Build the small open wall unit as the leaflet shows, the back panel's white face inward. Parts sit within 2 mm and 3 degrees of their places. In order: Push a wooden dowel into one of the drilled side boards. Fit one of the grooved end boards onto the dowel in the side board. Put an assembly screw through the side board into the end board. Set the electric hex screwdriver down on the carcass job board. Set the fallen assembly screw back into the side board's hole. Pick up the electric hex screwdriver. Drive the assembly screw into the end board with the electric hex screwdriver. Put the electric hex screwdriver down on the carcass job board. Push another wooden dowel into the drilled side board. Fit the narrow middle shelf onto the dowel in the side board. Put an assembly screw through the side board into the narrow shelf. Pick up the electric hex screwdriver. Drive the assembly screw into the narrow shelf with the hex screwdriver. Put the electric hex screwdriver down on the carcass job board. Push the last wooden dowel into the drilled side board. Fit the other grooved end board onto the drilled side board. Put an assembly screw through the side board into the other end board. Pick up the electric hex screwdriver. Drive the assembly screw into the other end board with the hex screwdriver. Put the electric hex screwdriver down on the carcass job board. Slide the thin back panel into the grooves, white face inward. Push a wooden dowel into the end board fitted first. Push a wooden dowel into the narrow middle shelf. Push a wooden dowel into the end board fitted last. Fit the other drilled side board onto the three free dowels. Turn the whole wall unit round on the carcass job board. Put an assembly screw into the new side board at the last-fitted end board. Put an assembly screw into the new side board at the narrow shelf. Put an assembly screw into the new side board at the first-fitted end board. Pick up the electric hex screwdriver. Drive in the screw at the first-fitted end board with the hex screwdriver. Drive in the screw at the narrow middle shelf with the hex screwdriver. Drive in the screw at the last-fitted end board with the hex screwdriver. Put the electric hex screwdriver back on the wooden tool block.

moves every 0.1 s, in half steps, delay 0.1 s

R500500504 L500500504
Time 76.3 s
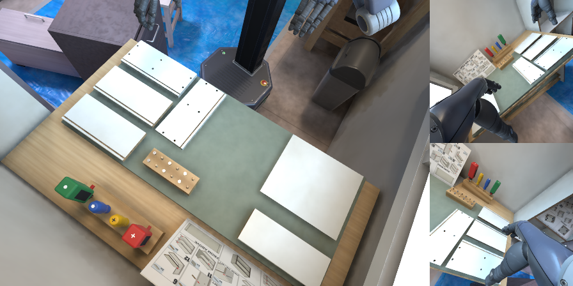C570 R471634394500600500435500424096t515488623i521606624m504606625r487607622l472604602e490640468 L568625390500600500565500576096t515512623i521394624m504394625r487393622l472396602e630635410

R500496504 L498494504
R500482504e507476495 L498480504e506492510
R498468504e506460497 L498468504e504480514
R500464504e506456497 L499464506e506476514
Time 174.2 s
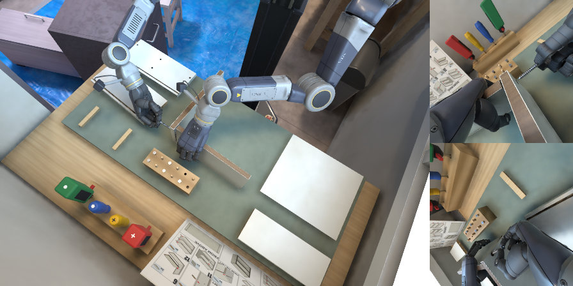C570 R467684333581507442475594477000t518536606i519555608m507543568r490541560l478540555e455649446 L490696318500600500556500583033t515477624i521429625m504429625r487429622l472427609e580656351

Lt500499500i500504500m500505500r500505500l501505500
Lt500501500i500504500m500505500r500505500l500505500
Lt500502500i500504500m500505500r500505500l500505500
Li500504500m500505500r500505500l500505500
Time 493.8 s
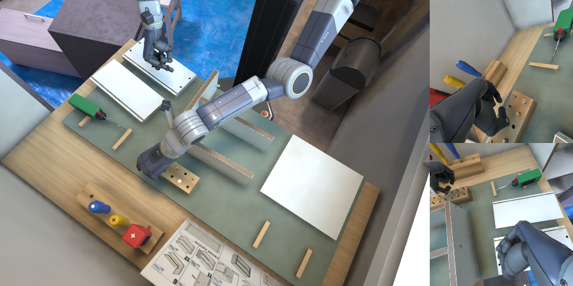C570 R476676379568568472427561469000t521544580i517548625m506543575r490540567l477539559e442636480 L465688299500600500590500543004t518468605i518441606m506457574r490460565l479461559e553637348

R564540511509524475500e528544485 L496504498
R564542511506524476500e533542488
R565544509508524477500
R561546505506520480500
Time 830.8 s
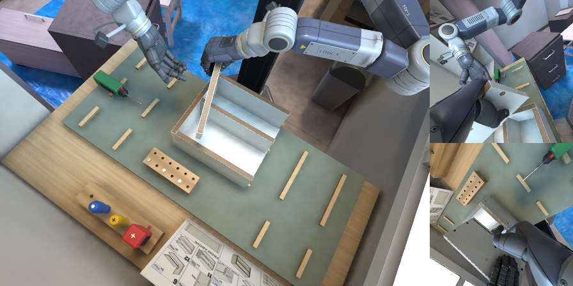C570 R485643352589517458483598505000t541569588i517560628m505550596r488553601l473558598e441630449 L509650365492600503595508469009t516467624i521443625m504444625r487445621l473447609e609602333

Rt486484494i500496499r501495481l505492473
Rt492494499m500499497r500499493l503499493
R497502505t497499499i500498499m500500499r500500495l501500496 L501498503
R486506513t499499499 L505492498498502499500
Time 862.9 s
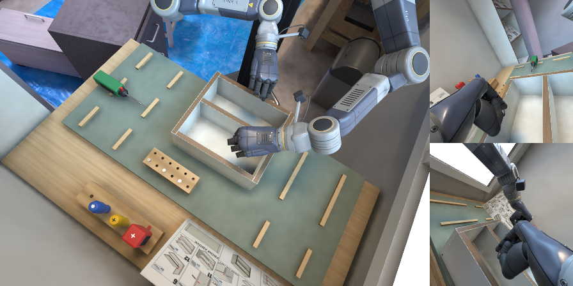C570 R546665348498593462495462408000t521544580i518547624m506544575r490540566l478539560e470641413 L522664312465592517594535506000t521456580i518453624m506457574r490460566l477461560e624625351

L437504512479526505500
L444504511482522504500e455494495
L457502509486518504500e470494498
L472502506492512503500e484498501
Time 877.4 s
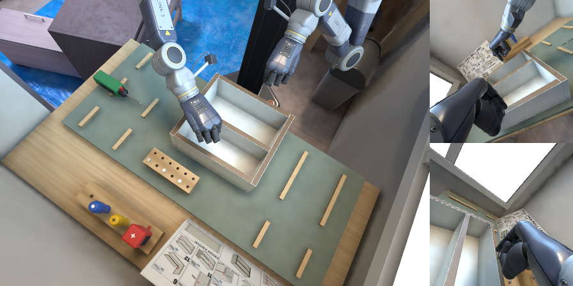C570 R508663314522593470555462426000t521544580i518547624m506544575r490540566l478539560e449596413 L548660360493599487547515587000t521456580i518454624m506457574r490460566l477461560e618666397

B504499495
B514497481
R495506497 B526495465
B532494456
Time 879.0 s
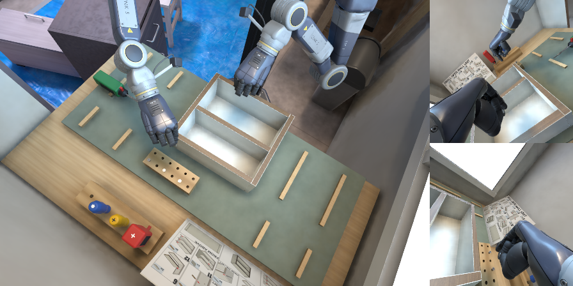C570 R480663311518593467544462419000t521544580i518547624m506544575r490540566l478539560e436596417 L527660351491599488559515579000t521456580i518454624m506457574r490460566l477461560e601666378

R497502501 L495498502
R501496494496500498500 L493498501
R506486485490502497500
R510476476484504496500e508504484
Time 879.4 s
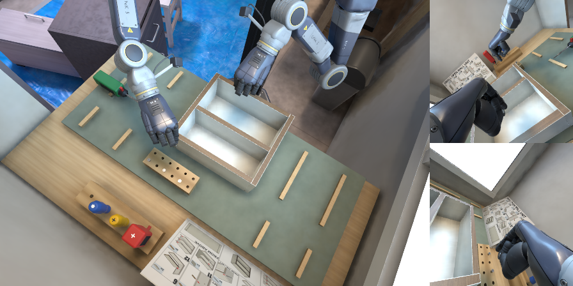C570 R481662309519591464543459420000t521544580i518547624m506544575r490540566l478539560e436598417 L526660351491599488559514579000t521456580i518454624m506457574r490460566l477461560e601666378

R513464466480508496500
R512452459476512494500
R508444455471514494500e511528483
R500442453471520494500
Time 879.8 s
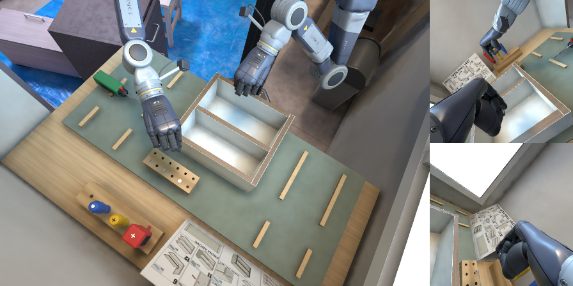C570 R484651299519582446535443426000t521544580i518547624m506544575r490540566l478539560e437602416 L526660351491599488559515580000t521456580i518454624m506457574r490460566l477461560e601666378

R489444456476526494500
R478450464482528495500e516544486
R471460473488530496500e518548487
R467476485498530495500e522554489
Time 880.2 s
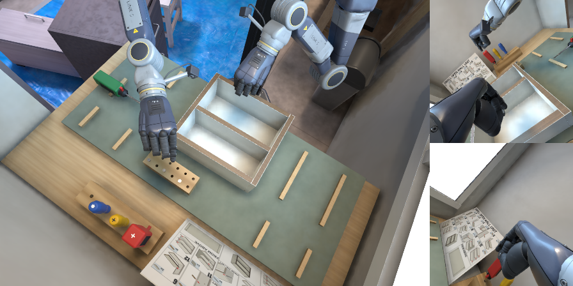C570 R480639290509574433517432428000t521544580i518547624m506544575r490540566l478539560e439612416 L526660351491599488559515580000t521456580i518454624m506457574r490460566l477461560e601666378

R466490496507526495500e523554490
R469508507515520497500e525554491
R468528517524516497500e527552492
R458552532538514497500e522536493
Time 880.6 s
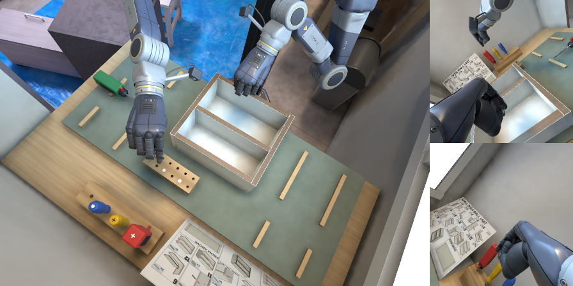C570 R473640291500581441502441419000t521544580i518547624m506544575r490540566l478539560e442623417 L526660351491599488559514580000t521456580i518454624m506457574r490460566l477461560e601666378

R452570547547510500500e512518495
R459572557548504503500e505506494
R469562558546500502500e503496490
R481550558541498499500e503494490
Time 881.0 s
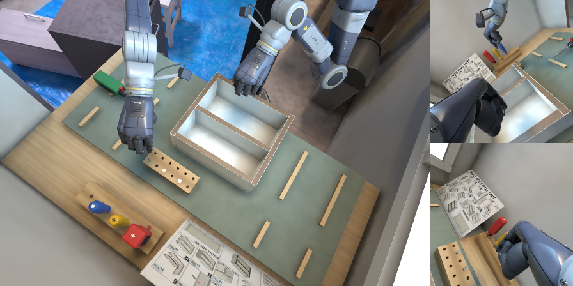C570 R464655304498596473499473404000t521544580i518547624m506544575r490540566l478539560e443626418 L526660351491599488559514579000t521456580i518454624m506457574r490460566l477461560e601666378

R489538551533494497500e502494492
R494528542526494498500e501492489
R496518529519496499500e502492488
R498510517510496498500
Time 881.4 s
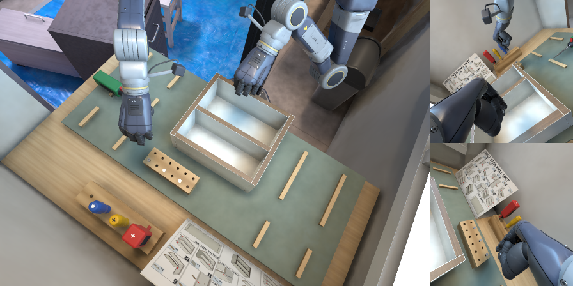C570 R463662313500600493502493400000t521544580i518547624m506544575r490540566l478539560e442626419 L526660351491599488559515579000t521456580i518454624m506457574r490460566l477461560e601666378

hold
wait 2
R497502501t500501503i499504501
Rt499497520i497520504
Rt497479539i497540503
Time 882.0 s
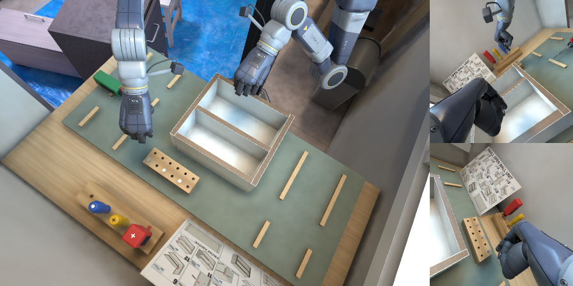C570 R463662314500600495503495400000t521544587i517552626m506544575r490540566l478539560e442626419 L526660351491599488559515579000t521456580i518454624m506457574r490460566l477461560e601666378

Rt495455539i498550499l501500500
Rt496452522i500540496
Rt498465503l501500500
Rt499483497
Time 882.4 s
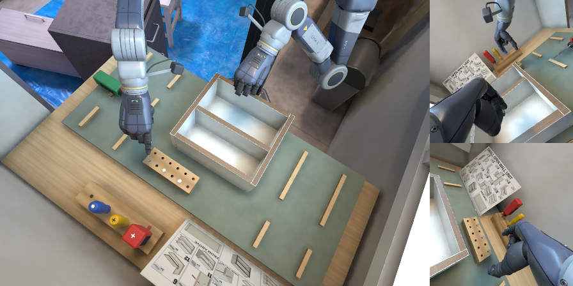C570 R463662314500600495503495400063t516495625i515602625m506544575r490540566l478539560e442626419 L526660351491599488559515579000t521456580i518454624m506457574r490460566l477461560e601666378

hold
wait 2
Lt500500501i499498501
Lt500500513i498486504m500500508r500500502
Lt497514535i499466505m499490529r500502518l501503510
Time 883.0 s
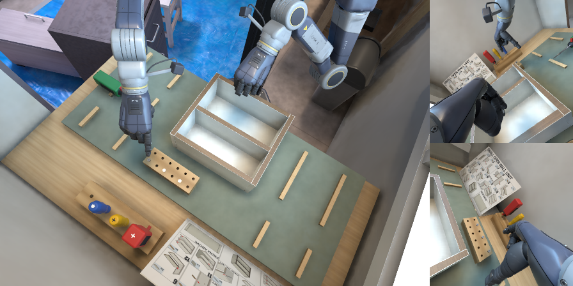C570 R463662314500600495503495400072t515487623i515604624m506544575r490540566l479539560e442626419 L526660351491599488559515579000t521456584i517449625m506457577r490460567l477461560e601666378

Lt495541541i502458502m498463546r498481546l500494534
Lt495553527i504458497m498441539r497448551l495464547
Lt497539508m499449518r498435532l494439531
Lt499519499i503483496m500475502r500460509l495444506
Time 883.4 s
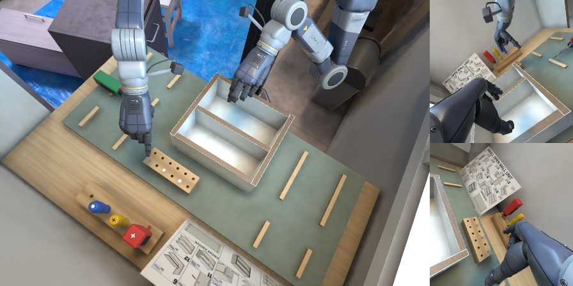C570 R463662314500600495503495400072t515487623i515604624m506544575r490540566l479539560e442626419 L526660351491599488559514579088t515505625i519401626m504403626r487414623l474427609e601666378

Lt500507498m500491499r500482498l498471495
Li501497499r500492498l500488495
hold
R497504501t500508502i500497501 Lt500492501i500503501m500504500r500503500l500501501
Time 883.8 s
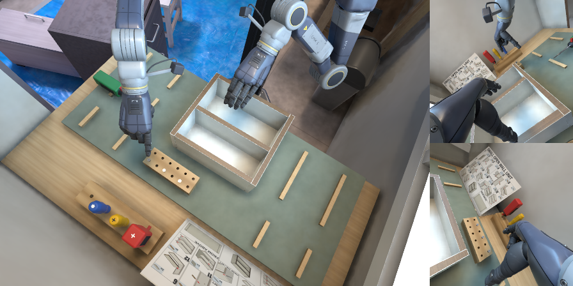C570 R463662314500600495503495400072t515487623i515604624m506544575r490540566l479539560e442626419 L526660351491599488559515579096t515512623i521394624m504394625r487394622l472396603e601666378

R491510491503500499500t500516501i500488501 Lt500483501i500511501m500513500r500512500l500509504
R484520478t500515500i500488501 Lt500484501i500514501m500513500r500512500
R479538466504500500500t500511496i500490496 Lt500487500i500512500m500513500r500511500l500506503
R476560460506502501500t500509490i500490488 Lt500486500i500511500m500512500r500512500l501508503
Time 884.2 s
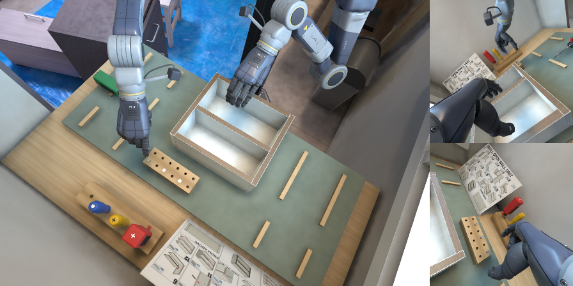C570 R461666310500600497503497400047t515505623i515590625m506544575r490540566l479539560e444625415 L526660351491599488559515579070t515494624i521409626m504409625r487408622l472405607e601666378

R481580467504502500500t501511484i501488483 Lt500485500i500511500m500512500r500512500l501516503
R487592482t501509487i501490487 Lt500487500i500511500m500512500r500512500l500516501
R492584494500500500500t501511492i501490494 Lt500497500i500511500m500512500r500512500l500512500
R496566498t501510497i501490498e522512484 Lt500499500i500505500m500505500r500505500l500503500
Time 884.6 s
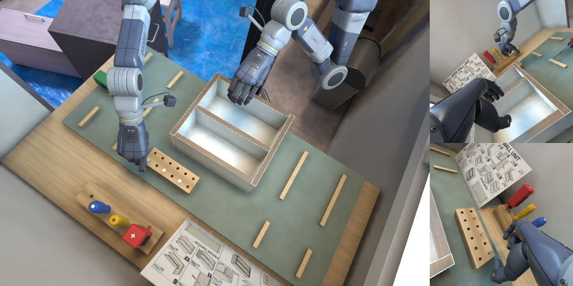C570 R458682305501600500502500400029t516516608i516576609m506544575r490540566l479539560e450628410 L526660351491599488559514580043t515479624i521421626m504422625r487422622l473422609e601666378

R497540501t501511499i501494500 Lt500499500i500506500m500505500r500505500l500503500
R497518501i501495500
Rt499497500i500499500 Lt500497500m500501500
Rt500498499i501494498m500500498r500500498l500500498 Lt501483496i500510498m500505499l500501500
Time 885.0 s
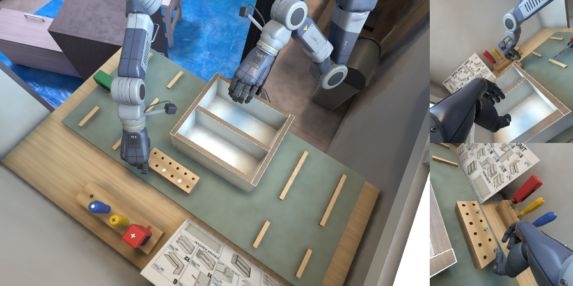C570 R458689304500600500502500400014t517527607i517567608m506544574r490540566l479539560e452631409 L526660351491599488559515579035t515478624i521429626m504429625r488428622l472426609e601666378

R499502502t500500499i500498500m500500499r500500499l501500500 Lt500496499i500503499m500501500
Rt501503500m500500501 Lt499504500i500498500m500499500
Rm500500501r500500501l500500501 Lt499509502
Rt500504499i500495498m500500499r500500499l500500499
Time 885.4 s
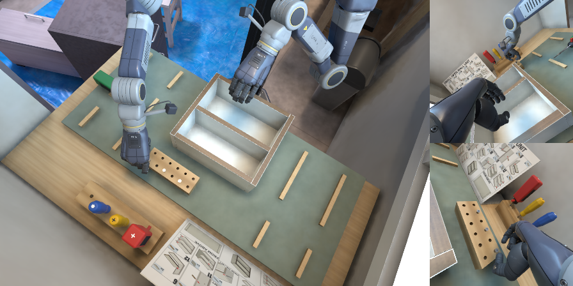C570 R458689304500600500502500400013t517527606i518565608m506543574r490540566l479539559e452631409 L526660351491599488559515579031t515476624i521430625m504429625r488429622l472426609e601666378

Rt500502500i500499500m500500501r500500501l500501500
Rm500500501l500500501
Rm500500501r500500501l500500501
Ri500501500
R497502501
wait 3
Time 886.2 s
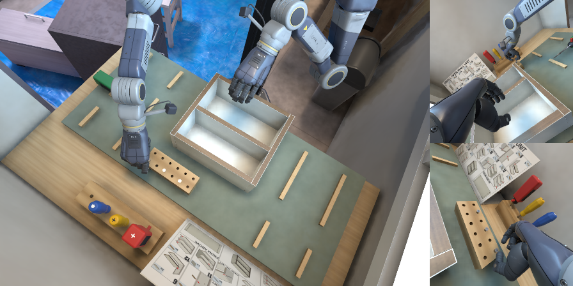C570 R458689304500600500502500400010t517529606i518565608m506543574r490540566l478539560e452631409 L526660351491599488559515579034t515478624i521429625m504429625r488429622l472426609e601666378

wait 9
L495498502
hold
L495498502
hold
hold
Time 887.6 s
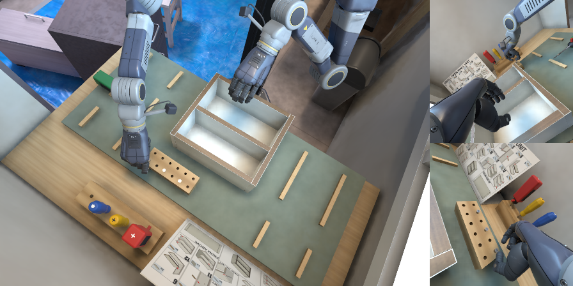C570 R458689304500600500502500400010t517529606i518565608m506543574r490540566l478539560e452631409 L526660351491599488559514580034t515478624i521429625m504429625r488429622l472426609e601666378

R498514504
R498526504
R498532504
R496532503
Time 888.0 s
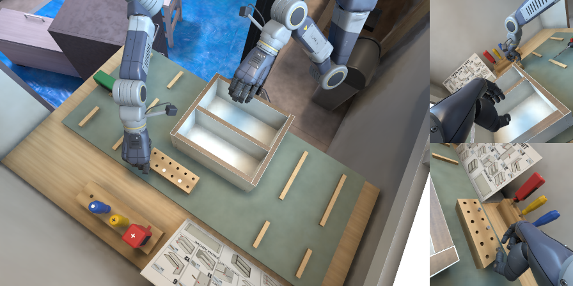C570 R458694305500600500502500400010t517529606i518565608m506543574r490540566l478539560e454633409 L526660351491599488559515580034t515478624i521429625m504429625r488429622l472426609e601666378

R497524501
R497516501
hold
hold
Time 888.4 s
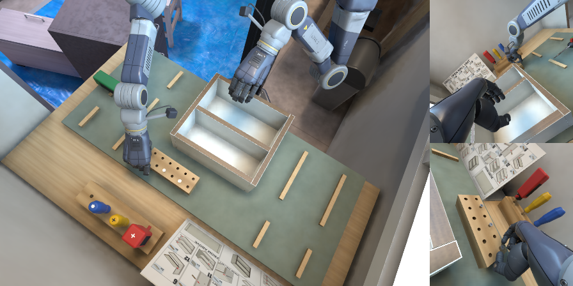C570 R457696305500600499502499400010t517529606i518564607m506543574r490540566l478539560e455633408 L526659351491599488559515579034t515478624i521429625m504429625r488429622l472426609e601666378

hold
Rt500505501i500496501
hold
Ri500496501
Rt500502500i500496500
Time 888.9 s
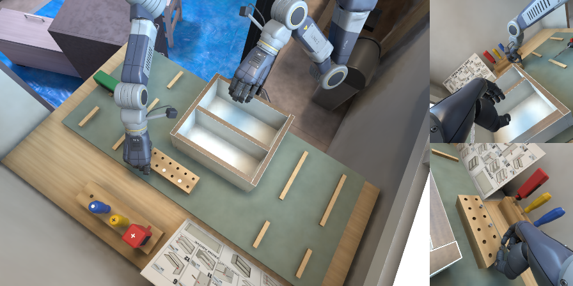C570 R458696304500600499502499400004t517534606i518561607m506543574r490540566l478539560e455633408 L526660351491599488559515579034t515478624i521429625m504429625r488429622l472426609e601666378

R498512504i500495500
Rt500502500
Rt500502500i500496501
Rt500499500i500500501
